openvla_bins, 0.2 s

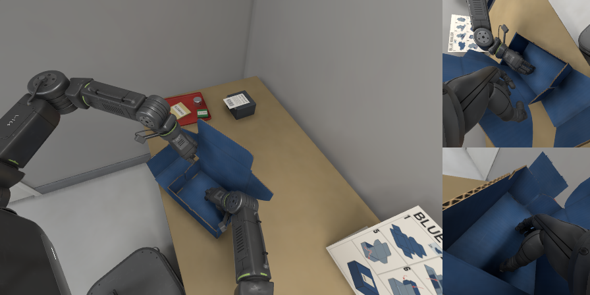R -22 220 750, -3 57 82, -73 -58 37, 74, tips 12 -4 104, 18 83 105, 3 83 105, -11 83 102, -23 82 89. L -120 25 675, -2 25 97, -72 -68 16, 18, tips 14 -18 91, 14 -61 91, 5 -36 62, -8 -33 55, -18 -33 50. Base. Camera 1571, 2 -58 -81

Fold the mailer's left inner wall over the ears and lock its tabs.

128 128 128 128 128 128 225 128 128 128 128 128 128 128 128 128 128 128 128 128 128 128 128 128 128 128 128 128 57 128 128 128 128 127 128 128 128 129 128 128 128 128 128 128 128 128 128
